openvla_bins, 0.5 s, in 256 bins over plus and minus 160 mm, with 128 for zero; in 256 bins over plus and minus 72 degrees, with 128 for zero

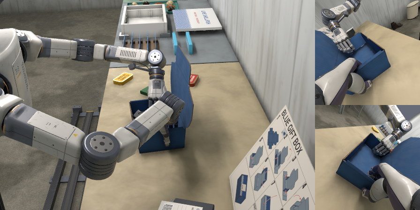R 30 126 1463, 11 87 48, -16 -46 87, 27, tips 15 29 123, 20 70 125, 4 71 124, -12 73 121, -28 71 109. L -22 34 1677, -5 91 41, -6 -41 91, 4, tips 15 -38 123, 21 -57 125, 5 -56 123, -12 -55 121, -27 -58 108. Base. Camera 843, -4 -88 -48

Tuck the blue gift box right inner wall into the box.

129 129 123 128 129 128 14 128 134 126 128 121 126 129 123 127 128 126 128 128 125 128 128 128 128 128 128 128 0 128 128 128 129 126 129 128 128 128 128 128 128 128 128 128 128 128 128
